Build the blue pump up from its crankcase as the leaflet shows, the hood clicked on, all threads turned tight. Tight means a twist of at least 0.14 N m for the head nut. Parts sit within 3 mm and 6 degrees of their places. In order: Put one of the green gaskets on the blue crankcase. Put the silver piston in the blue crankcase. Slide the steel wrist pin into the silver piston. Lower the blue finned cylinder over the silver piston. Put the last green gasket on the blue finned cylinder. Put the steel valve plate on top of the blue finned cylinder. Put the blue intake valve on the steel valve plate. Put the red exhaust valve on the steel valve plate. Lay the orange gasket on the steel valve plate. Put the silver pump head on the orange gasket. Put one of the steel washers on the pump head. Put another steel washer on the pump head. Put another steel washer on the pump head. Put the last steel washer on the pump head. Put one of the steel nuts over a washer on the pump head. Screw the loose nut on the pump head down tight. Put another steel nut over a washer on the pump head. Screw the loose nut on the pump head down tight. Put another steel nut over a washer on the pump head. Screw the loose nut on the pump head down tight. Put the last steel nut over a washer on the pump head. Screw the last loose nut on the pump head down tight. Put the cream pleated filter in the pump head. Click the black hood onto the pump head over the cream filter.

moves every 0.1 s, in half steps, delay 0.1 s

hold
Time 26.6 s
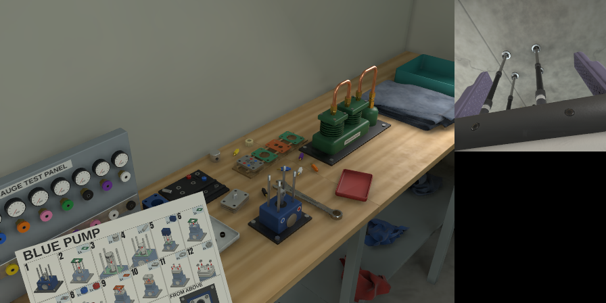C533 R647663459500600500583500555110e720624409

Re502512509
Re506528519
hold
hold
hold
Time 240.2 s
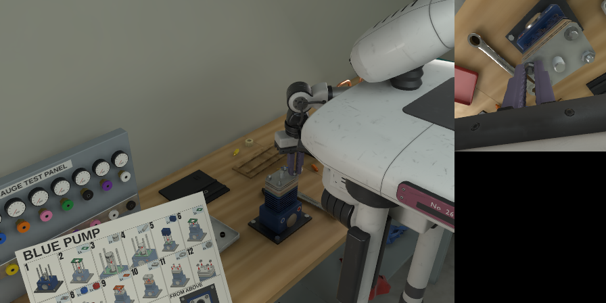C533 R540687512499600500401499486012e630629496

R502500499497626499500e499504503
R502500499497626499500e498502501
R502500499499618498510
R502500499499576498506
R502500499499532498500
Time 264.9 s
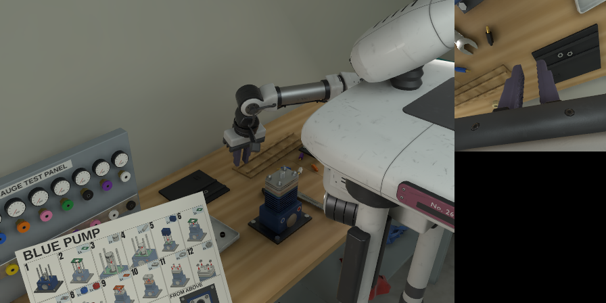C533 R500690530487597521414500448019e598633524

R412572536514456510500
R412570536513456513500
R413570535511456514500
R425566530508460514500
R438558524506466510500
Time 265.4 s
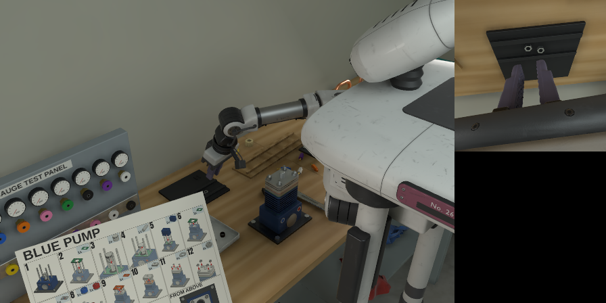C533 R478708539470593523440501420019e586647532

R462546514504478507500
R481534507503488505500
R494518501
hold
hold
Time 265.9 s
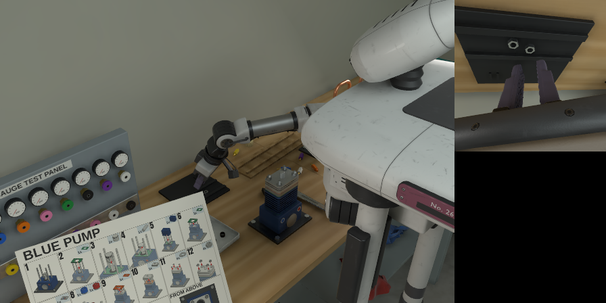C533 R469718543461590520455501410019e582656534

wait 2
R500502500
R498510501
R496520500498500501500
R494530499
R496536498
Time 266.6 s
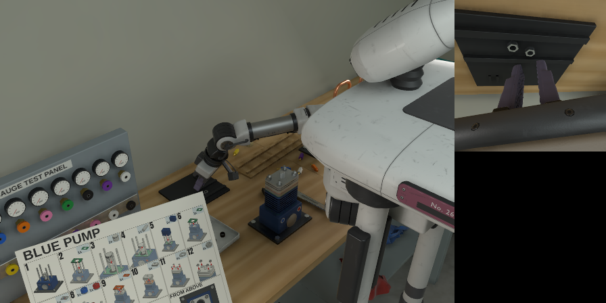C533 R469720543461590520455500411019e582657534

R497532499
R500522500
R501510502
hold
R500500500
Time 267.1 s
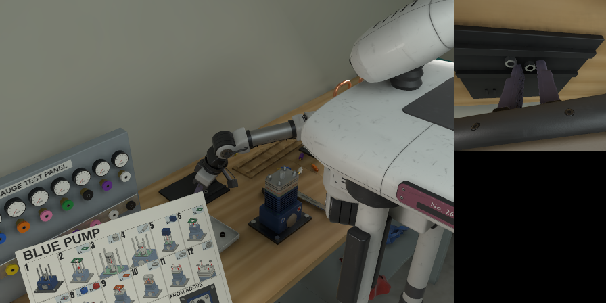C533 R468727543461590520455500411019e581661534

R500500500500500500490
hold
hold
hold
hold
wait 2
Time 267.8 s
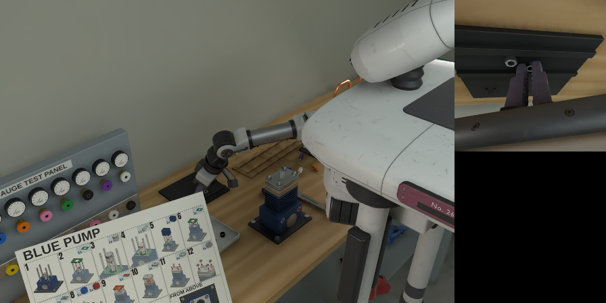C533 R468726543461590520455500411007e581661534

hold
R498494501
R500484500500500500509
R500472500
R502466499500500500513
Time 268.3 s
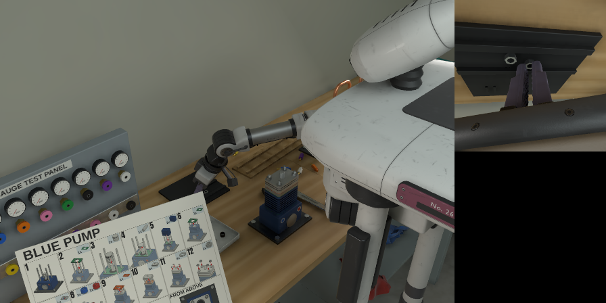C533 R468725543461590520455500411007e581660534

R502470499
R503478498
hold
hold
hold
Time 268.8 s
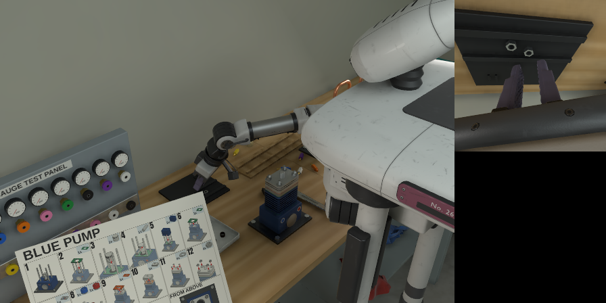C533 R469719543461590520455500411020e582656534

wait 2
R495506503502518503500
R490512506505536509500
R486518508507548512500
R487520510509548511500
R491522505507534507500
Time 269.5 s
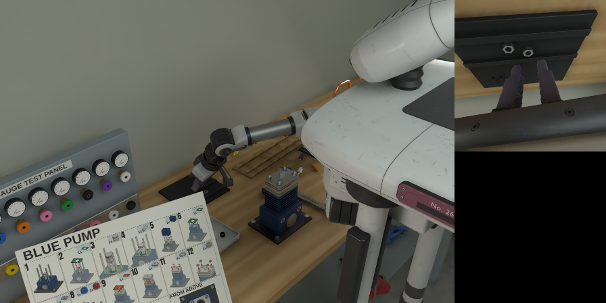C533 R467721544461587530438500421020e579658534

R497520502504518502500
R500518500
R500514500
R500510500
hold
